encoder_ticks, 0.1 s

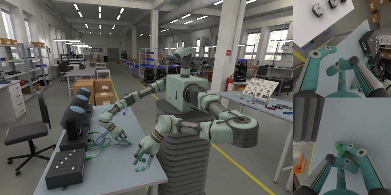R joints 69 6 -90 52 150 -122 97, 441 -22 873, -63 11 -77, 76 -13 -64, 22, tips 0 29 102, 14 2 149, -14 2 149. L joints 80 82 -93 134 63 -71 -95, 465 378 1018, 64 0 -77, 77 0 64, 35, tips 0 -28 102, 21 -12 147, -21 -13 147. Torso joints 437. Base. Camera 574 932 1505, -27 -92 -29, -96 28 1
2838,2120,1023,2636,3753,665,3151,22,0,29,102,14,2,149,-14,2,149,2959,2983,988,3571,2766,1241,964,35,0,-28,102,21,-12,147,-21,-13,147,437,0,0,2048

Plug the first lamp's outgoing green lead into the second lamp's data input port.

2848,2128,1022,2657,3765,663,3167,7,0,28,101,-5,0,140,5,0,140,2959,2983,988,3571,2766,1241,964,36,0,-29,102,21,-12,147,-21,-13,147,437,0,0,2048
